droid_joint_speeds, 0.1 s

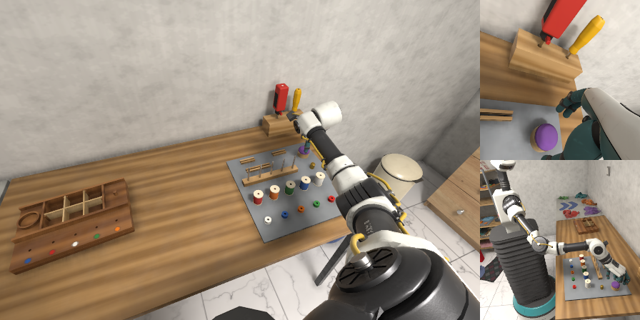R joints 25 50 62 28 -61 28, 468 -687 874, 0 0 -100, 70 -71 0, 67, tips 15 5 125, 24 88 125, 6 88 126, -10 40 66, -22 39 59. Torso joints 348. Base. Head -37 43. Camera 75 -56 1452, 56 -44 -70, -60 -80 2

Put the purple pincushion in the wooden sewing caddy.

[0.03, 0.00, -0.02, 0.03, -0.01, 0.01, 0.30, 0.000, 0.000, 0.000, 0.000, 0.000, 0.000, 0.000, 0.000, 0.000, 0.000, 0.000, 0.000, 0.000, 0.000, 0.000, 0.000, 0.000, 0.000, 0.00, 0.00, 0.00]
